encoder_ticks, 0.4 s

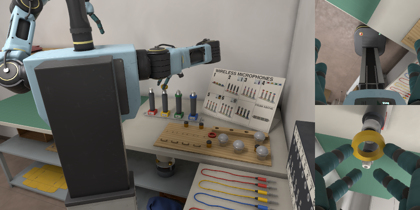R joints 89 65 -99 86 -76 52 38, 586 -324 999, 38 34 -86, -87 44 -21, 36, tips 18 -25 131, 19 27 131, -19 15 129, -19 -16 129. L joints 144 -1 -128 49 -28 104 -51, 483 38 1338, 0 0 -100, 0 -100 0, 112, tips 19 66 131, 19 -66 131, -19 -66 131, -19 66 131. Torso joints 763. Base. Camera -713 -133 1441, 91 -11 -40, -14 -99 -6
3062,2793,918,3024,1181,2639,2484,36,18,-25,131,19,27,131,-19,15,129,-19,-16,129,3687,2038,587,2610,1731,3231,1463,112,19,66,131,19,-66,131,-19,-66,131,-19,66,131,763,0,0,2048

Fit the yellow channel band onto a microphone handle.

3055,2791,915,3022,1176,2633,2483,21,18,-18,130,19,16,129,-19,16,130,-19,-16,129,3687,2038,587,2610,1731,3232,1463,112,19,66,131,19,-66,131,-19,-66,131,-19,66,131,763,0,0,2048
